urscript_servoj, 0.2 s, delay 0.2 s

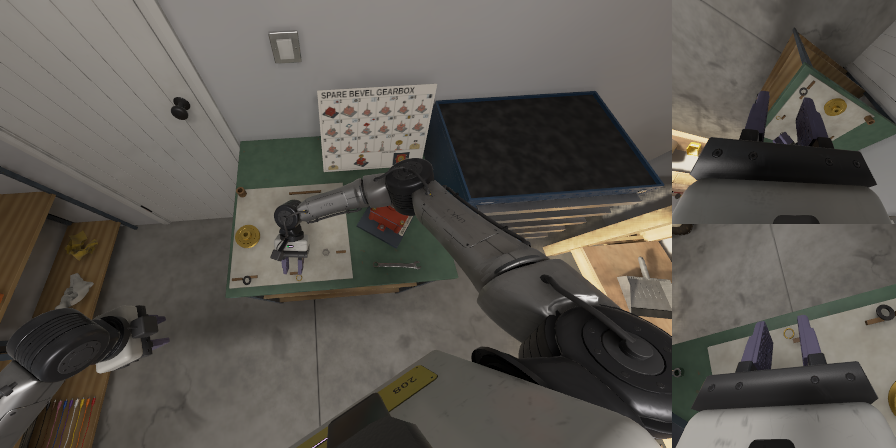R joints 62 15 -100 77 -61 69 -102, 389 26 936, -65 37 -67, 50 87 0, 33. L joints 41 71 -52 132 74 -93 -37, 360 330 1098, 0 0 -100, 100 -4 0, 36. Torso joints 583. Base. Head -28 68. Camera 210 -27 1627, 33 -18 -93, -47 -88 0
servoj([1.0902, 0.2705, -1.7537, 1.3398, -1.0708, 1.2098, -1.7776]) # right
rq_move(164) # right
servoj([0.7214, 1.2408, -0.9105, 2.2987, 1.2831, -1.6160, -0.6515]) # left
rq_move(158) # left
set_torso([0.583])
set_base([0.000, 0.000, 0.0000])
set_head([-0.4949, 1.1876])

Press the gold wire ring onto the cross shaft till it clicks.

servoj([1.0322, 0.1958, -1.7855, 1.2348, -1.1108, 1.2469, -1.8888]) # right
servoj([0.7207, 1.2412, -0.9105, 2.2987, 1.2831, -1.6147, -0.6519]) # left
set_base([0.000, 0.000, -0.0002])
set_head([-0.4922, 1.1876])
